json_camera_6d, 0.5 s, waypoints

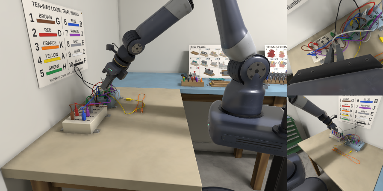R -162 -41 757, -56 68 47, 37 -30 88, 11. Base. Camera 349, -1 -95 -32
{"arm": {"position": [-0.162, -0.041, 0.757], "rotation": [-0.736, -0.672, 0.084, 0.374, -0.300, 0.878], "gripper": 0.011}, "base": [0.000, 0.000, 0.000]}

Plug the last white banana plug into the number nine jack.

{"arm": {"position": [-0.186, -0.007, 0.750], "rotation": [-0.725, -0.684, 0.084, 0.374, -0.288, 0.881], "gripper": 0.000}, "base": [0.000, 0.000, 0.000]}
